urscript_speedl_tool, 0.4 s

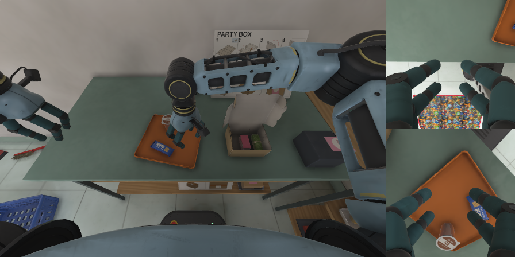R -21 399 252, 1 100 -1, -77 0 -64, 49, tips 19 -33 131, 19 32 131, -19 32 131, -19 -32 131. L -366 300 206, 0 100 0, 100 0 0, 26, tips 19 21 131, 19 -21 131, -19 -21 131, -19 21 131. Base. Head 0 54. Camera 511, 0 81 58, 100 0 0

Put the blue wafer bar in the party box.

speedl(in_tool([-0.128, 0.111, 0.013, -0.02, 0.01, -0.65]), a=5) # right
rq_move(142) # right
set_thumb([0.000, 0.000, 0.000]) # right
set_index([0.000, 0.000, 0.000]) # right
set_middle([0.000, 0.000, 0.000]) # right
set_ring([0.000, 0.000, 0.000]) # right
speedl(in_tool([0.000, 0.000, 0.000, 0.00, 0.00, 0.00]), a=5) # left
rq_move(196) # left
set_thumb([0.000, 0.000, 0.000]) # left
set_index([0.000, 0.000, 0.000]) # left
set_middle([0.000, 0.000, 0.000]) # left
set_ring([0.000, 0.000, 0.000]) # left
set_base([0.000, 0.000, 0.000])
set_head([0.00, 0.00])
